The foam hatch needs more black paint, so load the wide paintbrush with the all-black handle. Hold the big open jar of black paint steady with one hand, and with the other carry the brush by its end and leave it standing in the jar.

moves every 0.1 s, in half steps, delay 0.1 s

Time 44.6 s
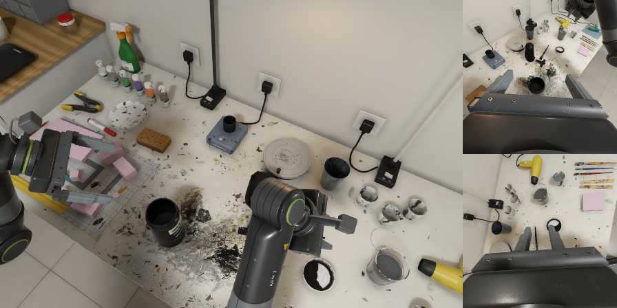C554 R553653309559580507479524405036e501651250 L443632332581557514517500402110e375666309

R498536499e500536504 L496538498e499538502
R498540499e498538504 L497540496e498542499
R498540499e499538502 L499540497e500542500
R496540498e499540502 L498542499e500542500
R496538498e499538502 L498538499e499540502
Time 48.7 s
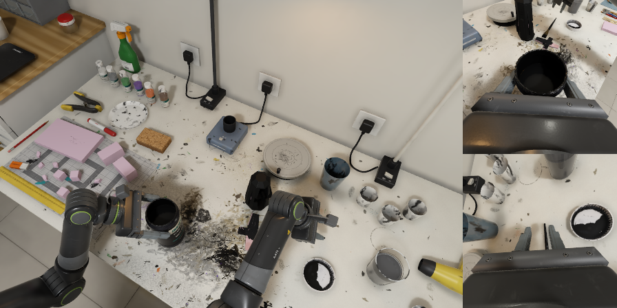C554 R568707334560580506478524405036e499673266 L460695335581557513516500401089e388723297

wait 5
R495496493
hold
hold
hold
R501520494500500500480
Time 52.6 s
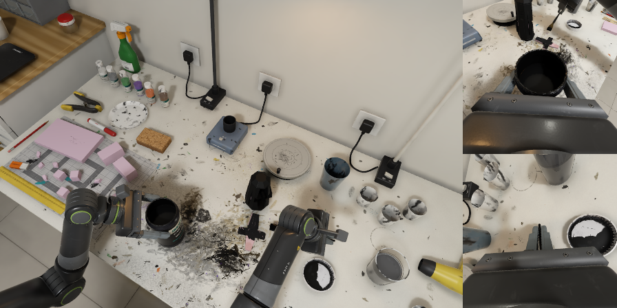C554 R576711328561578511479529407005e505681260 L460695335581557513516500401089e388723297

R530418503526492478500
R521424516527490476500
R513430523527490476500
R507430529527490476500
R502432530527490476500
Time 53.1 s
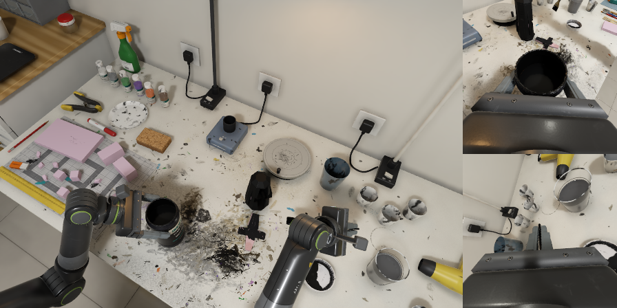C554 R584690330573560532494553416005e510686254 L460695335581557513516500401089e388723297

R495434534527488476500
R492436536527486476500
R487436536528486477500
R481436535527486478500
R478436533527486478500
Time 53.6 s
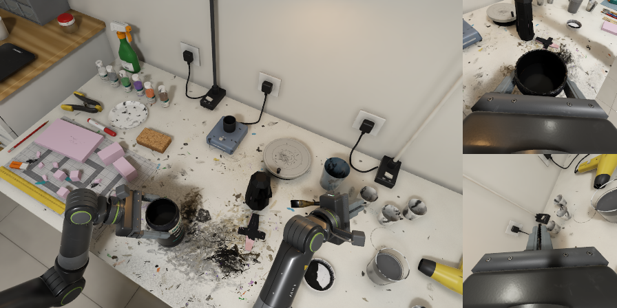C554 R584672340579531553517572432005e510688253 L460695335581557513516500401089e388723297

R473436533527486478500
R467438532527484480500
R462440532527482480500
R459440530527482480500
R455442528527482480500
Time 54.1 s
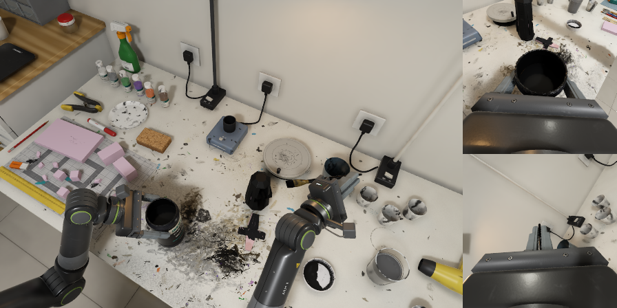C554 R576655349573501568540581456005e508690254 L460695335581557513516500401089e388723297

R451442528527480480500
R446446525524478481500
R442448523524478481500
R439450520526478482500
R436452518523476483500
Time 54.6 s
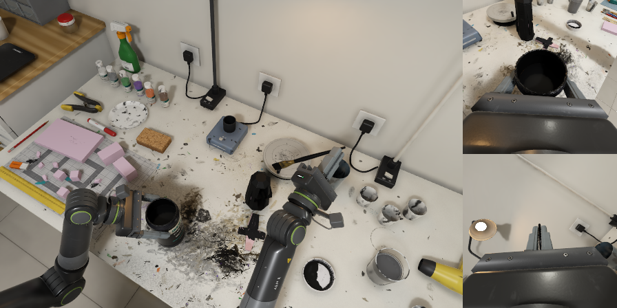C554 R563641357556471577560579485005e505691256 L460695335581557513516500401089e388723297

R431454515523474483500
R428458511523474483500
R427462509520474484500
R426464503518474483500
R422466497520472484500
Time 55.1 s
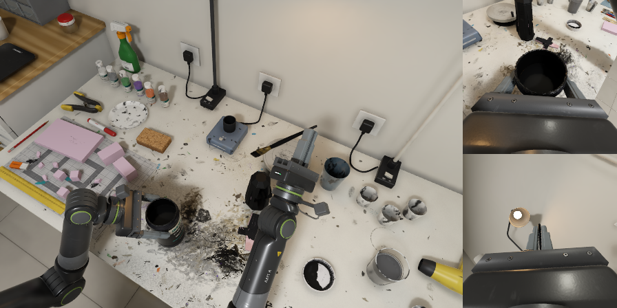C554 R545630362531447579571568517005e502691258 L460695335581557513516500401089e388723297

R421470494518472483500
R420474493518472483500
R418478492518472483500
R420480489516472483500
R420484484516470483500
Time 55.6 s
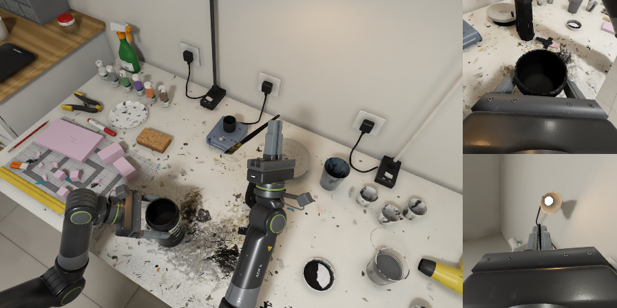C554 R523622362501431573572551547005e498692261 L460695335581557513516500401089e388723297

R419488481514468483500
R420492480514470483500
R420496475514470483500
R421500473512468482500
R425504471512468482500
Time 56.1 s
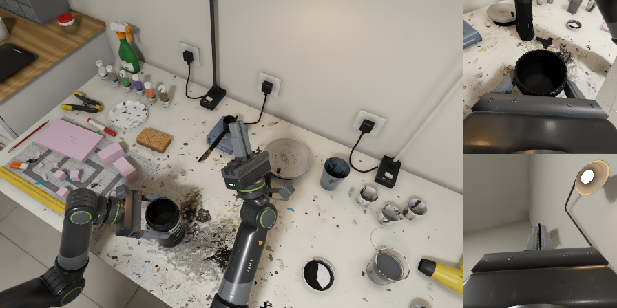C554 R502620357471424559562532572005e495693263 L460695335581557513516500401089e388723297

R427508467512470482500
R428512466510470481500
R429514464510468481500
R431516463508468481500
R435520460508468481500
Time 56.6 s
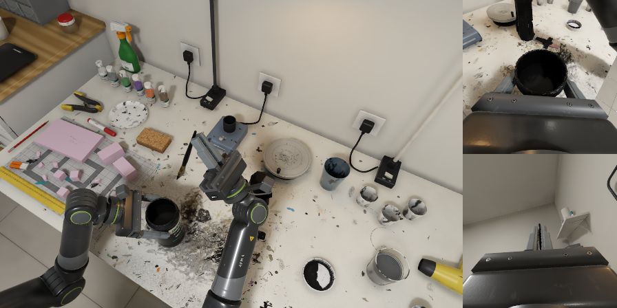C554 R482623349443427538541514590005e491693264 L460695335581557513516500401089e388723297

R439524458509468480500
R444528456509470480500
R449530456508470481500
R456528463505474482500
R466520470505480487500
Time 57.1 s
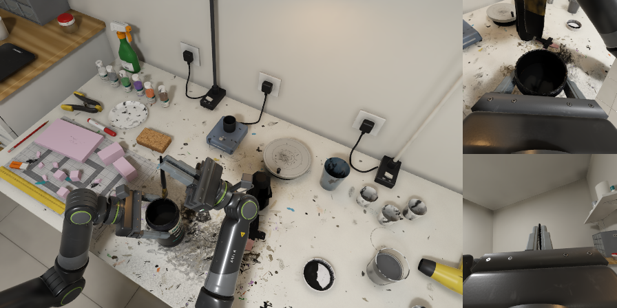C554 R466631338423437513514503599005e488694266 L460695335581557513516500401089e388723297

R483512482502488492500
hold
hold
hold
hold
R497498496
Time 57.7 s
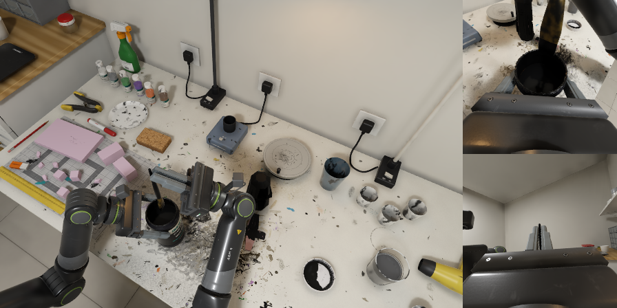C554 R462634334419442504505500600005e487693267 L460695335581557513516500401089e388723297

R497514496
R499542497
R503570499
R504590497501500498500
R504600497
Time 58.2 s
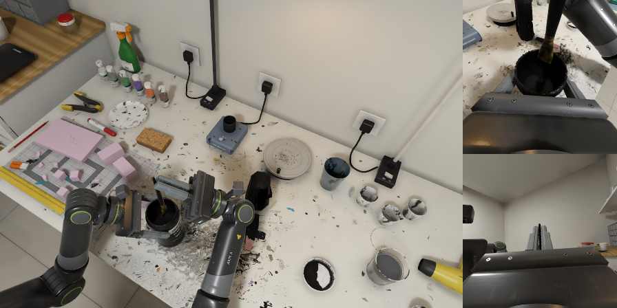C554 R463646334419442504505500600005e486698265 L460695335581557513516500401089e388723297

R504604497
R502592496499498497500
R500572496
R499554497
R499540497501500498500
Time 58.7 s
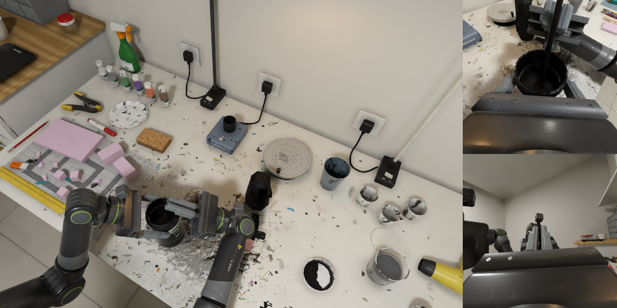C554 R464670334418443504504500600005e484704263 L460695335581557513516500401089e388723297

R497524496501500498525
hold
hold
hold
R497498496
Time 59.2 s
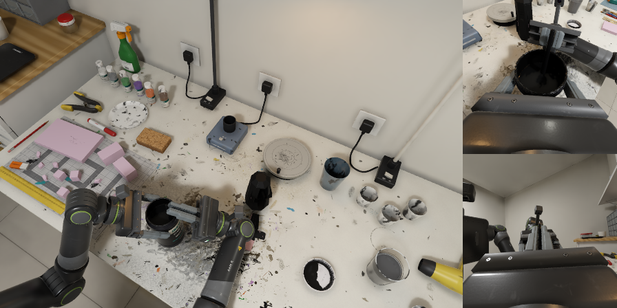C554 R464675334418443504504500600014e483703263 L460695335581557513516500401089e388723297

hold
hold
hold
hold
hold
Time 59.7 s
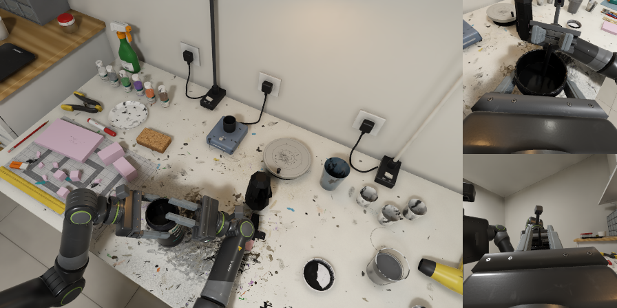C554 R464675334418443504504500600030e483703263 L460695335581557513516500401089e388723297

hold
hold
R500498500
hold
hold
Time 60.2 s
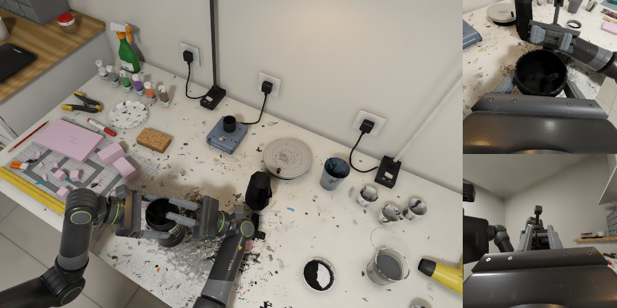C554 R464675334418443504504500600030e483703263 L460695335581557513516500401089e388723297

hold
hold
hold
R512480495 L498498499500500500521
R528464495501502498500
